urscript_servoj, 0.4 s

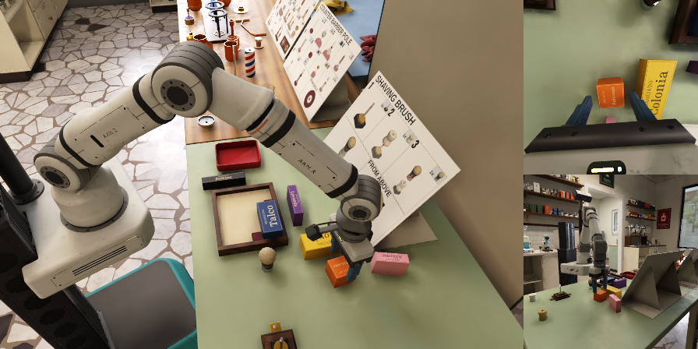R joints 48 47 82 0 50 -33, 482 -466 825, 0 0 -100, 27 96 0, 68. Torso joints 444. Base. Camera 79 -739 1565, 39 59 -71, 83 -56 -1
servoj([0.8362, 0.8281, 1.4374, 0.0061, 0.8772, -0.5713])
rq_move(98)
set_torso([0.444])
set_base([0.000, 0.000, 0.0000])

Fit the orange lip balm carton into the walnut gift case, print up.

servoj([0.8331, 0.8659, 1.4446, -0.0053, 0.8300, -0.5607])
